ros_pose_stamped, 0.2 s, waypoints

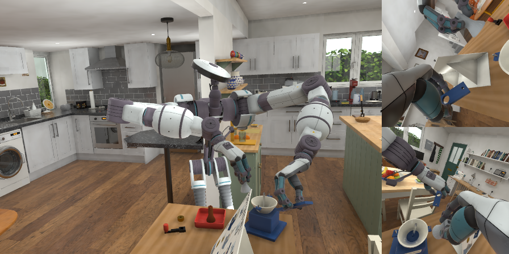R 720 -70 243, 13 24 -96, 97 16 17, 10, tips 21 42 153, 35 73 155, 8 73 154. L 913 43 208, 62 -12 -77, -16 95 -28, 31, tips 22 -33 153, 34 -84 154, 9 -84 155. Base. Camera 1728 -460 691, -96 18 -20, 19 98 -5
right_pose: {position: {x: 0.7205, y: -0.0702, z: 0.2431}, orientation: {x: -0.635, y: -0.761, z: -0.135, w: 0.024}}
right_gripper: {position: 0.0103}
right_thumb: {thumb_x: 0.0211, thumb_y: 0.0425, thumb_z: 0.1528}
right_index: {index_x: 0.0348, index_y: 0.0735, index_z: 0.1553}
right_middle: {middle_x: 0.0081, middle_y: 0.0728, middle_z: 0.1538}
left_pose: {position: {x: 0.9128, y: 0.0433, z: 0.2082}, orientation: {x: -0.123, y: 0.933, z: -0.109, w: 0.320}}
left_gripper: {position: 0.0308}
left_thumb: {thumb_x: 0.0218, thumb_y: -0.0331, thumb_z: 0.1529}
left_index: {index_x: 0.0336, index_y: -0.0843, index_z: 0.1545}
left_middle: {middle_x: 0.0090, middle_y: -0.0842, middle_z: 0.1548}
base: {forward: 0.0000, left: 0.0000, turn_left: 0.000}

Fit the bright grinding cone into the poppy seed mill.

right_pose: {position: {x: 0.7197, y: 0.0036, z: 0.2442}, orientation: {x: -0.567, y: -0.823, z: -0.032, w: 0.000}}
right_gripper: {position: 0.0000}
right_thumb: {thumb_x: 0.0239, thumb_y: 0.0582, thumb_z: 0.1481}
right_index: {index_x: 0.0325, index_y: 0.0632, index_z: 0.1520}
right_middle: {middle_x: 0.0081, middle_y: 0.0678, middle_z: 0.1518}
left_pose: {position: {x: 0.9117, y: 0.0431, z: 0.2085}, orientation: {x: -0.123, y: 0.933, z: -0.110, w: 0.319}}
left_gripper: {position: 0.0161}
left_thumb: {thumb_x: 0.0225, thumb_y: -0.0502, thumb_z: 0.1488}
left_index: {index_x: 0.0325, index_y: -0.0759, index_z: 0.1525}
left_middle: {middle_x: 0.0087, middle_y: -0.0772, middle_z: 0.1521}
